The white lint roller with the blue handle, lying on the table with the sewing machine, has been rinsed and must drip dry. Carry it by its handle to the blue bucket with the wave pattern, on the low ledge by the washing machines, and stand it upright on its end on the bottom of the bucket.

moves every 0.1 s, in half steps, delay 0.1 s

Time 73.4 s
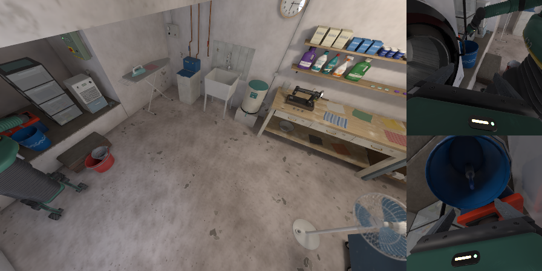C550 R000844549462583540429500430110e017771526 L000795404515551585595516474110e000687344

done
